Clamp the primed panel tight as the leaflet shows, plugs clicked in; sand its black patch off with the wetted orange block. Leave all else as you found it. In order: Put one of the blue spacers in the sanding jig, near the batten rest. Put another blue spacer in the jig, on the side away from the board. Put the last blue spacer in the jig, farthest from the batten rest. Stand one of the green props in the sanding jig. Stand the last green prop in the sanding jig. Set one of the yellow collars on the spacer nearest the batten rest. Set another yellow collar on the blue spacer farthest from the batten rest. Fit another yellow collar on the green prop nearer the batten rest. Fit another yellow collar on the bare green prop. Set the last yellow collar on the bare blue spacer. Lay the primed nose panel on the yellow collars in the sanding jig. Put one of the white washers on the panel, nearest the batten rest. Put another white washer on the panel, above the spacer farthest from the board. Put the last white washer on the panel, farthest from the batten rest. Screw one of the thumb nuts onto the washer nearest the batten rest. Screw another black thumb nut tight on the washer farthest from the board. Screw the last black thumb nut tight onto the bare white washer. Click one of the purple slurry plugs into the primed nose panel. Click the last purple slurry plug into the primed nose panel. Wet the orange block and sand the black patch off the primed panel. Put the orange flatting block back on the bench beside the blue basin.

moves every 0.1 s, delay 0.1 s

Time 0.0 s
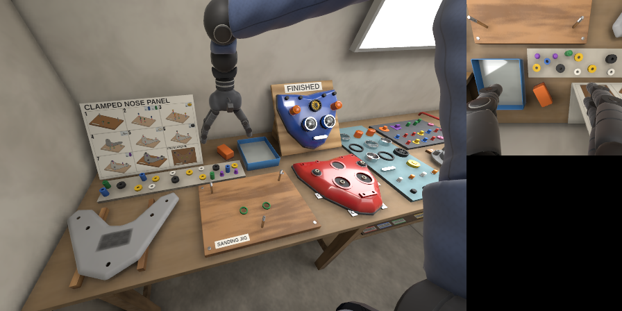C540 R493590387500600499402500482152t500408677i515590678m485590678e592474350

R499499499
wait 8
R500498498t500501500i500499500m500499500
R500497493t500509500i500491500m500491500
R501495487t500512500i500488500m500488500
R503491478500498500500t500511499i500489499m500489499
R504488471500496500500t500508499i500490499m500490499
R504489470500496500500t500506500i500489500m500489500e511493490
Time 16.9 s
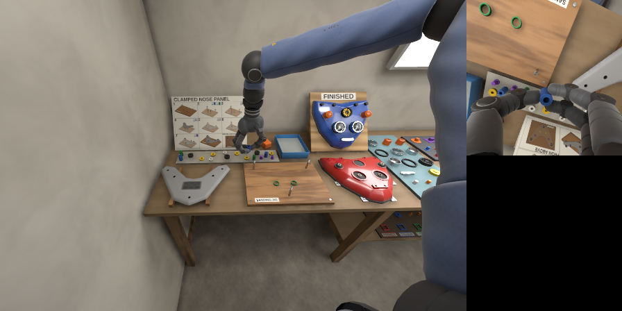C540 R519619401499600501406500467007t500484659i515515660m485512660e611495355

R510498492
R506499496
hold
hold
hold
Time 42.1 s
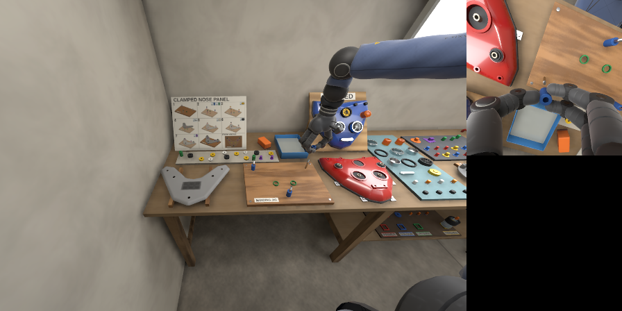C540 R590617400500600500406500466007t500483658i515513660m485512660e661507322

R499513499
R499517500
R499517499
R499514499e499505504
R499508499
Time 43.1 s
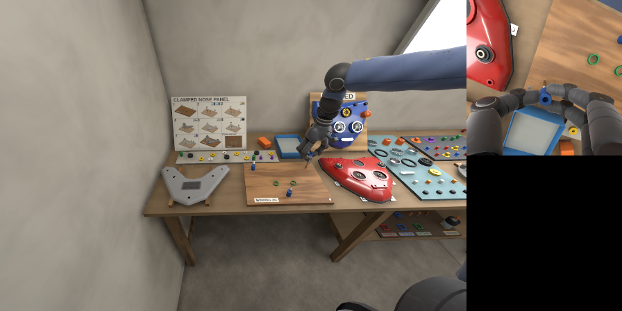C540 R590629401500600500406500466007t500482659i515513660m485512660e660511324

hold
R499498499
hold
R499499499500499500500
R499501499
R499502499
R499503499
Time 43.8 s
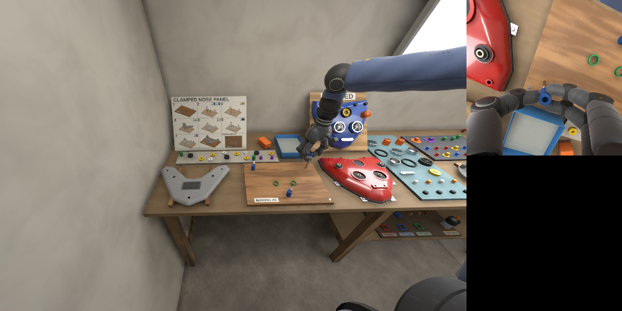C540 R590629400500600500406500466007t500482659i515513660m485512660e661511324

R499504498
R499504498
R499502499
hold
hold
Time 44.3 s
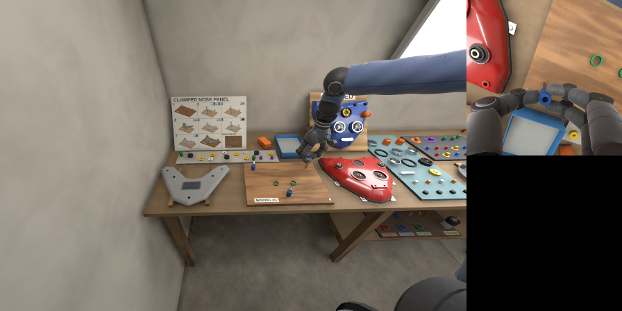C540 R590632400500600500406500466007t500482659i515513660m485512660e661512325

R499499499
R499504499
R500510499e501514505
R500516499e504521505
R500520499e503519505
R499519499t500503499i500496497m500499500e500514506
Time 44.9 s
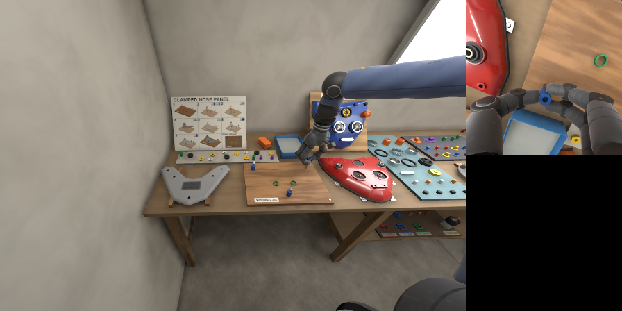C540 R590636400500600499406500466007t500482659i515513660m485512660e661516326

R499514499
R499509499
R499505498
R499502499
R499499499
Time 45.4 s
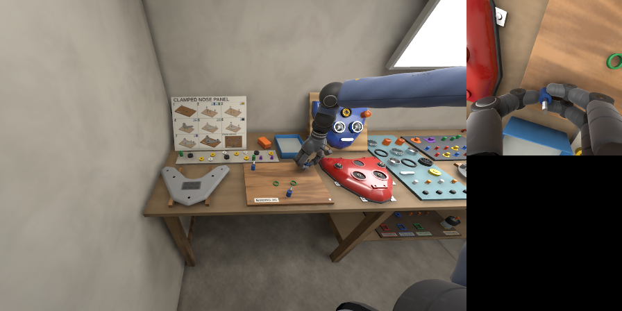C540 R590644400500600500406500466007t500482659i515513660m485512660e661521328

hold
hold
Rt500502499i500497498m500499500
R499497499t500501500i500499500
R499496499t500499500i500501500m500501500
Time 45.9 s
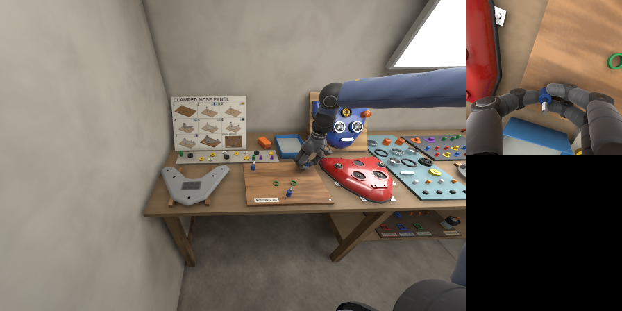C540 R590644400500600500406500466008t500482659i515513660m485512660e661521328

R499496499t500498500i500502500m500502500
R499495499t500496500i500504500m500504500
R500492499t500496500i500505500m500505500
R499484499500501499500t500495500i500507500m500509500
R497475499500502499500
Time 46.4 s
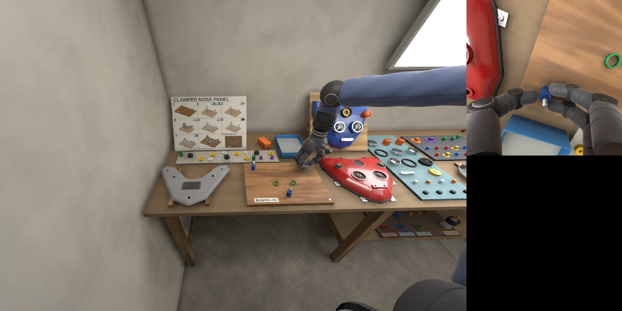C540 R590642400500600500406500466017t500478659i515518660m485516660e662520327

R490466501500505500500t500499499e495487500
R482462503499508500500e489482505
R468470507499512500500e478482517
R456482511500515500500e471486526
R451496513500516500500e466492532
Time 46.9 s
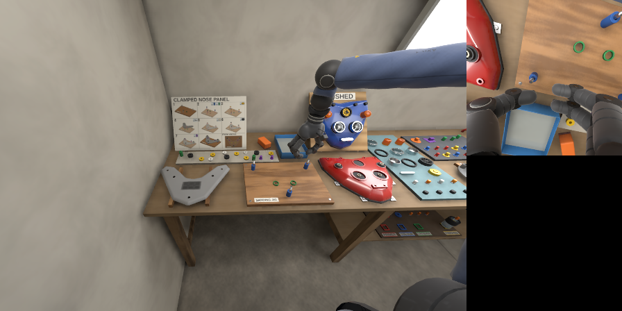C540 R582627403500600500403500478024t500476658i515522660m485523660e656512330

R450504514500518500500e465497533
R450507512500518500500e465502533
R449507512500518500500e464503532
R450507512500518501500e464504530
R450507512501516501500e464506528
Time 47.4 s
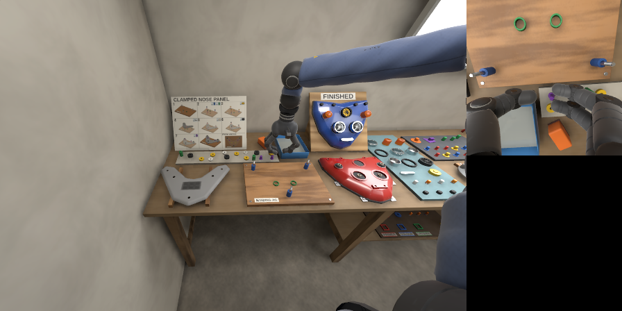C540 R556629409501600499401501510024t500476658i515522660m485523660e636509347

R455507511501513501500e466507525
R459506510501511500500
R467505508501508500500
R474504506500505501500
R483503504
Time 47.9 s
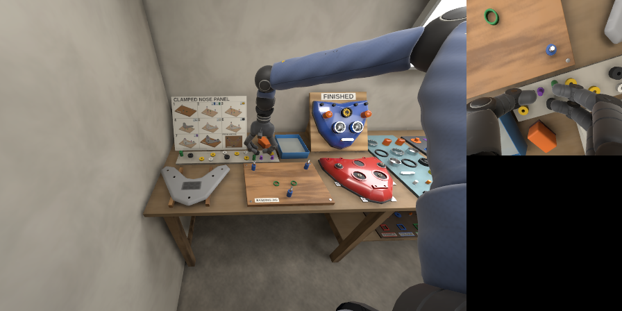C540 R531633416501600499406501534024t500476658i515522660m485523660e618511359

R489503501
R494501500501500500500
hold
hold
hold
R499498499
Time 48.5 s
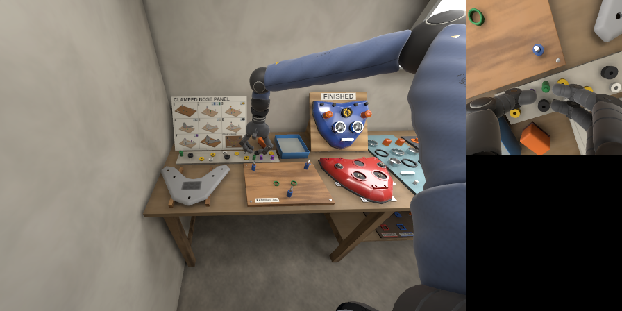C540 R527635417500600499407501536024t500476658i515522660m485523660e614512362

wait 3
R500503499
R500508499
R500513499e499508503
R499517499e498509504
R499517498
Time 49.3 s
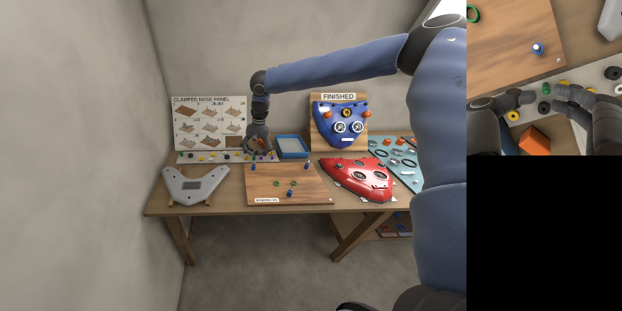C540 R527638417500600499407500535024t500476658i515522660m485523660e614514363

R499514498
R500509499
R500504499
hold
R499500499
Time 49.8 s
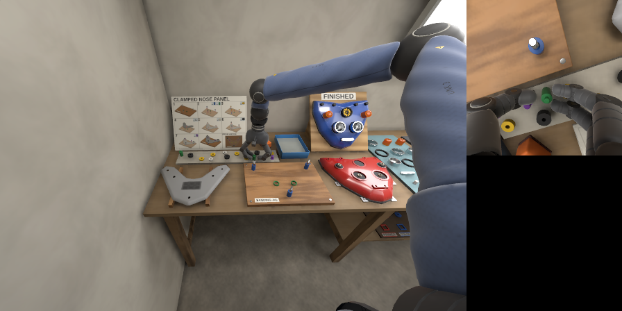C540 R528645417500600499407501535024t500476658i515522660m485523660e613518364

R499499499
hold
Rt500506500i500495500m500495500
Rt500507500
Ri500495500m500495500
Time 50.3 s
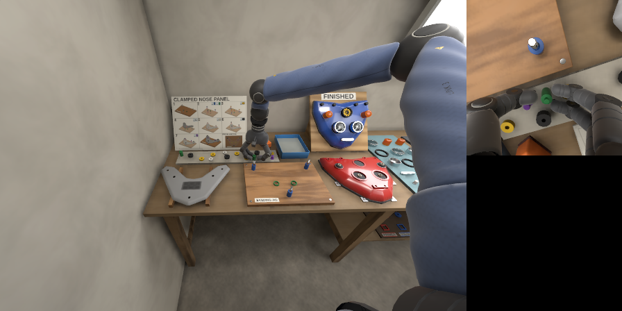C540 R527646417500600499407501535022t500477658i515521660m485522660e613518364

Rt500503500i500495500m500495500
Rt500502500i500495500m500495500
Rt500503500i500495500m500495500
Rt500498500i500500499m500495500
Rm500495500
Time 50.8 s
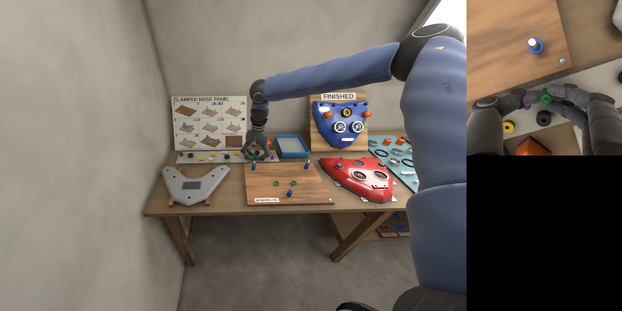C540 R527646417500600499407501535008t500483659i515514661m485514660e613518364

Rt500501499i500498499m500499499
Rt500504498i500496499m500500499
Rt500504499i500497500
R499497499
R499494499i500498499
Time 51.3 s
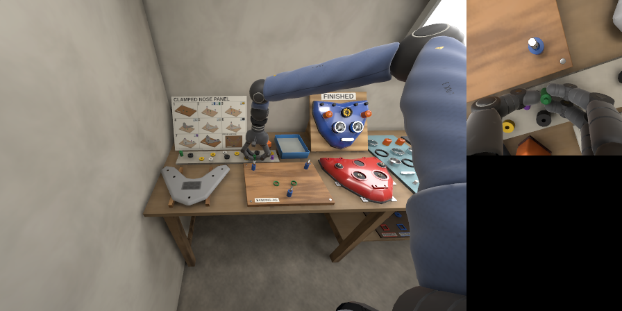C540 R528646417500600499407501535007t500483658i515513660m485512660e613518364

R499490499
R500485498m500499499
R501478495500499500500e505489494
R503472491500496500500e508485491
R508471479500491500500i500497499e517485486
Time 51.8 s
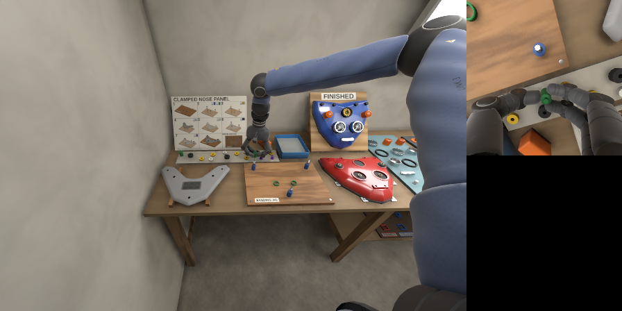C540 R528638416500600500406500534006t500484658i515513660m485512660e614514362

R514474467500487500500e525486481
R519483458500483500500e530491479
R521492454499480500500t500503498m500498499e531496479
R521497454499478499500i500496498e530499480
R519498455499479499500t500503499e529500480
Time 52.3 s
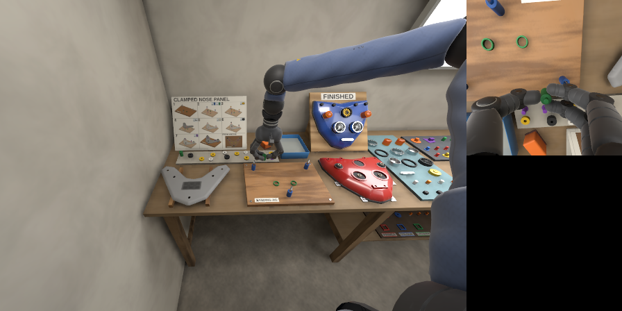C540 R536629399500600500400500509006t500484658i515513660m485512660e628507352

R517498458499482500500e527501480
R516498463499486500500
R513500470499490500500
R510501476499493499500
R507501484
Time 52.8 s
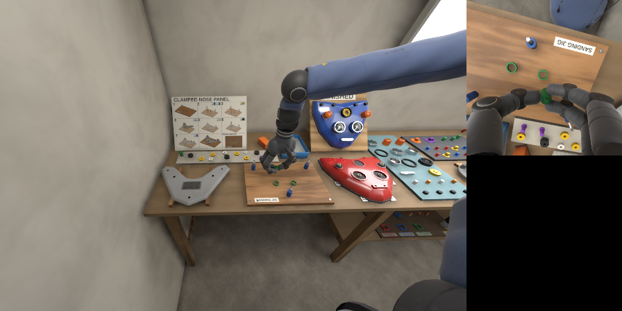C540 R546629378499600500402499478006t500484658i515513660m485512660e642508342

R503501490
R501501495
hold
hold
hold
hold
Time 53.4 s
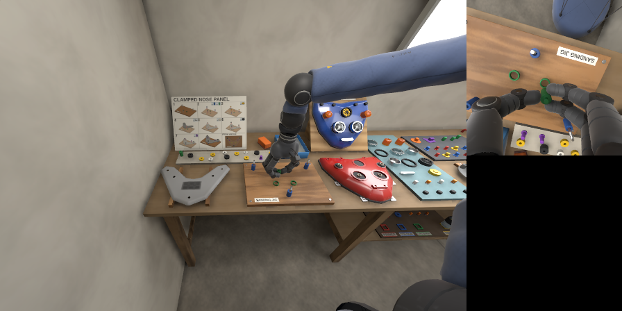C540 R548630374500600499403500476006t500484658i515513660m485512660e644509341

R499502499
R499508499
R499514499e502508503
R499518499e501508504
R499517499
R499514499
